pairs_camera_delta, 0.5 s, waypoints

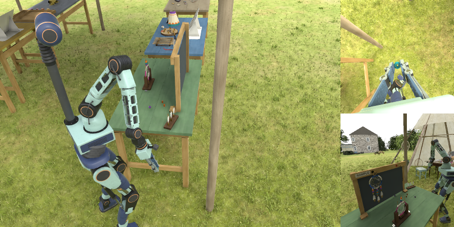R -83 308 1530, 38 74 56, -6 62 -78, 21. Base. Camera 1360, -5 -78 -62

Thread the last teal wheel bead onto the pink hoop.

position x=+0 y=+0 z=+0 grip=-6 | base forward=-48 left=+89 turn_left=-0.4
